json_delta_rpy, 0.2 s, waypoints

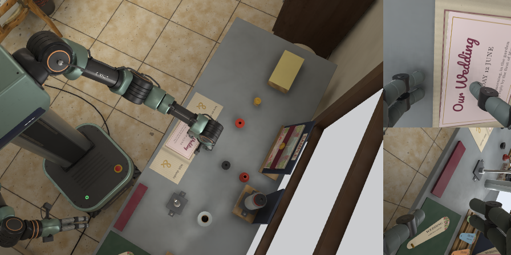R 383 -90 937, 39 54 -75, 41 62 66, 56, tips 0 -37 146, 12 36 147, -12 36 147. L 444 470 784, -19 -5 -98, -95 -26 19, 56, tips 0 37 145, 12 -36 147, -12 -36 147. Base. Camera 666 191 2189, -20 20 -96, 70 71 1

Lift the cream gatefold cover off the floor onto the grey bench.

{"right": {"position": {"x": -0.2, "y": -0.6, "z": 0.1}, "rotation": {"roll": 0.1, "pitch": 0.0, "yaw": 0.0}, "grip": 0.45, "thumb": {"thumb_x": 0.0, "thumb_y": 0.1, "thumb_z": -0.1}, "index": {"index_x": 0.0, "index_y": 0.1, "index_z": -0.1}, "middle": {"middle_x": 0.0, "middle_y": 0.2, "middle_z": 0.0}}, "left": {"position": {"x": -21.2, "y": -7.2, "z": 0.0}, "rotation": {"roll": 0.1, "pitch": -0.2, "yaw": 0.0}, "grip": 0.45, "thumb": {"thumb_x": 0.0, "thumb_y": 0.5, "thumb_z": 0.0}, "index": {"index_x": 0.0, "index_y": -0.3, "index_z": 0.1}, "middle": {"middle_x": 0.0, "middle_y": -0.4, "middle_z": -0.1}}, "base": {"forward": 0.1, "left": -0.1, "turn_left": -0.1}}
